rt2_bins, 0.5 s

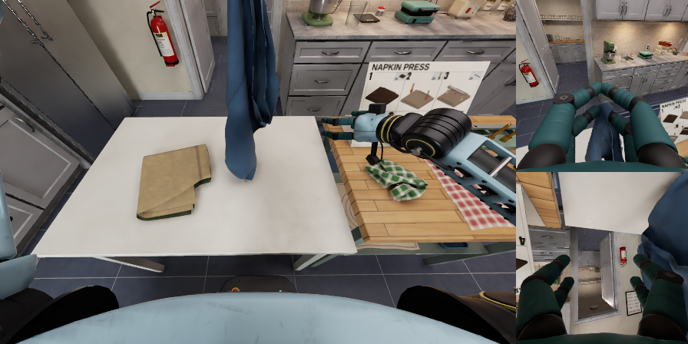R 531 -242 275, 79 31 -53, -34 94 4, 86, tips 19 -52 132, 19 51 132, -19 51 132, -19 -51 132. L 616 28 643, 94 -27 -21, -27 -96 0, 0, tips 19 4 131, 19 -6 132, -19 -9 130, -19 4 131. Base. Head 0 54. Camera 127 -1 601, 58 0 -81, 0 -100 0

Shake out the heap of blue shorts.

0 134 166 125 138 98 148 58 128 129 128 128 127 128 128 127 128 128 130 128 150 128 125 127 127 131 255 128 128 128 128 128 128 128 128 128 128 128 128 128 128 128 128 128
